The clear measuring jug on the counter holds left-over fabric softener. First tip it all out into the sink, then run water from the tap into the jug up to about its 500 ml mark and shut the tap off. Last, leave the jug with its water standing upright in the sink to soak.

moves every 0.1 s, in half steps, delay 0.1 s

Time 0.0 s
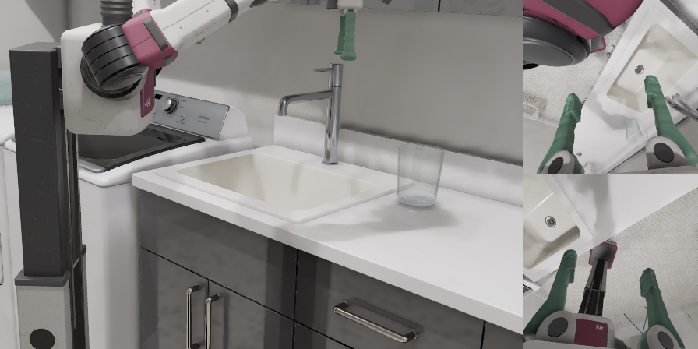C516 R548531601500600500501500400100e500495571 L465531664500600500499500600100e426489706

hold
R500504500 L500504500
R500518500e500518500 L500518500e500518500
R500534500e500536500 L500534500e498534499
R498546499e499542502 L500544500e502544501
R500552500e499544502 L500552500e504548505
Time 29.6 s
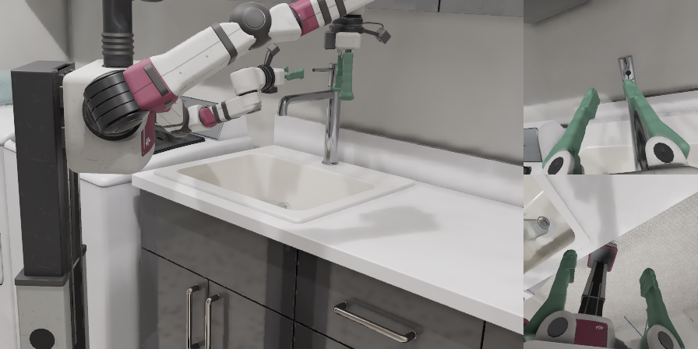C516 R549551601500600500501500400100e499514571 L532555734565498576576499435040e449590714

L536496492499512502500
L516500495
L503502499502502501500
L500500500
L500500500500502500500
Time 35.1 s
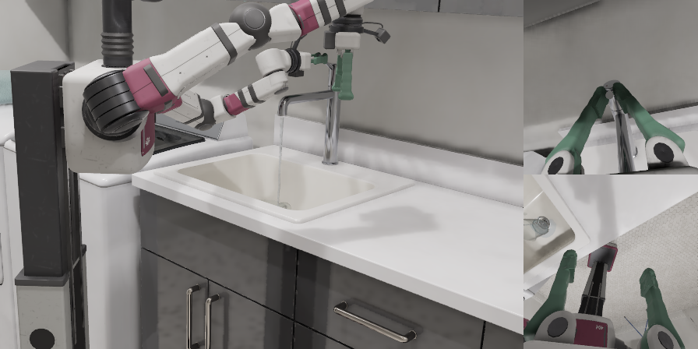C516 R548551601500600500501500400100e500515571 L551546743571500571571500429009e465584711

hold
hold
hold
hold
hold
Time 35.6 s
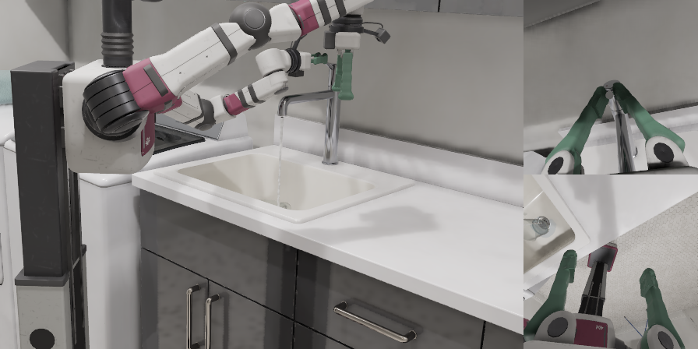C516 R548551601500600500501500400100e500515571 L551546743571500571571500429009e465584711

hold
hold
hold
hold
hold
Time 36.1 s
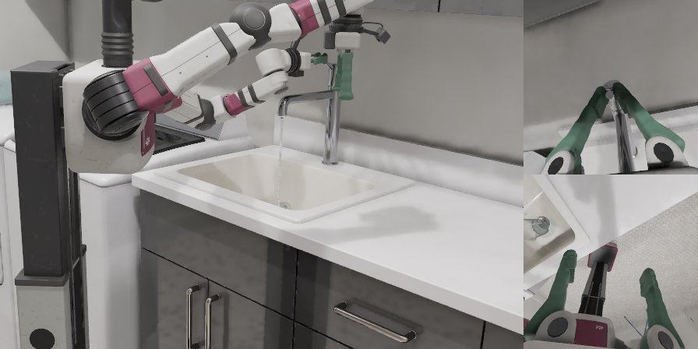C516 R548551601500600500501500400100e500515571 L551546743571500571571500429009e465584711

hold
hold
hold
hold
hold
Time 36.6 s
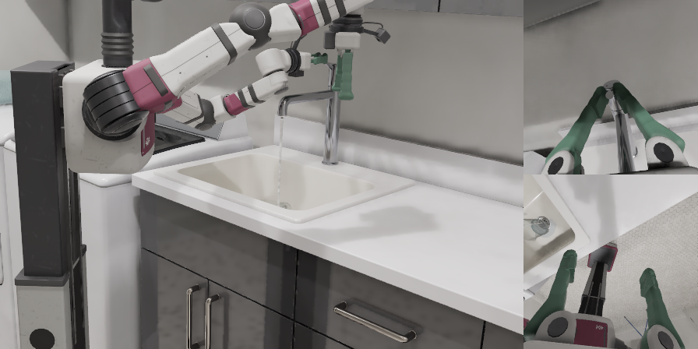C516 R548551601500600500501500400100e500515571 L551546743571500571571500429009e465584711

hold
hold
hold
hold
hold
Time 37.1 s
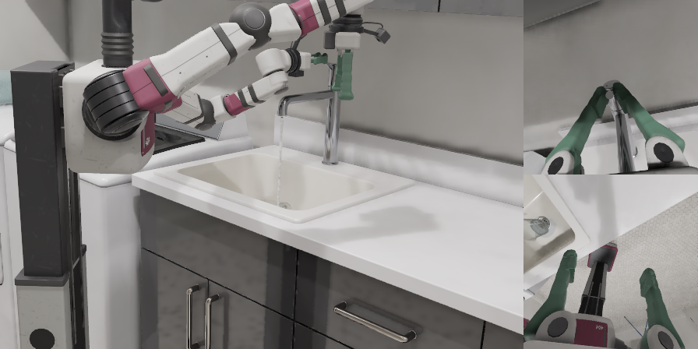C516 R548551601500600500501500400100e500515571 L551546743571500571571500429009e465584711

hold
hold
hold
hold
hold
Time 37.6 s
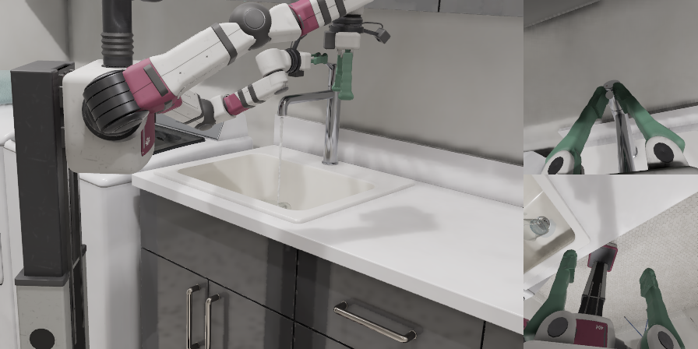C516 R548551601500600500501500400100e500515571 L551546743571500571571500429009e465584711

hold
hold
hold
hold
hold
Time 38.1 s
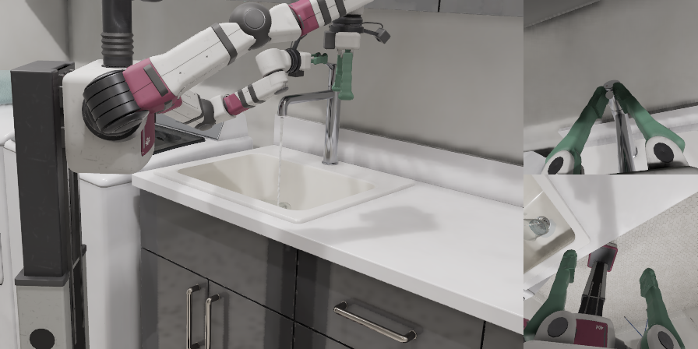C516 R548551601500600500501500400100e500515571 L551546743571500571571500429009e465584711

hold
hold
hold
hold
hold
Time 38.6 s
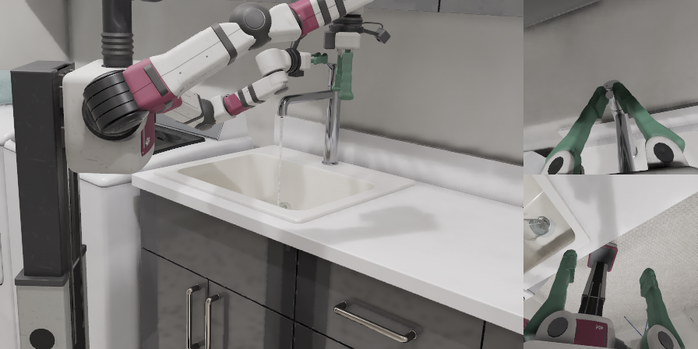C516 R548551601500600500501500400100e500515571 L551546743571500571571500429009e465584711

hold
hold
hold
hold
hold
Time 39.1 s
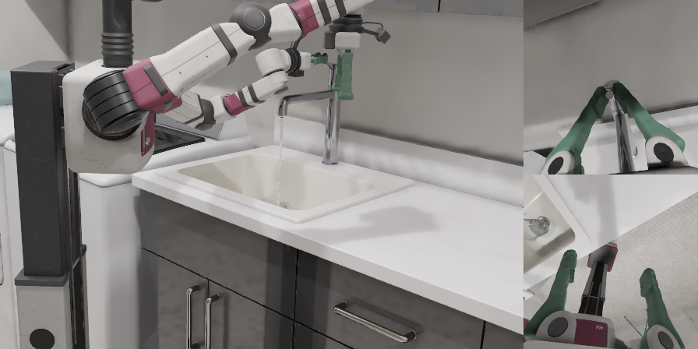C516 R548551601500600500501500400100e500515571 L551546743571500571571500429009e465584711

hold
hold
hold
hold
hold
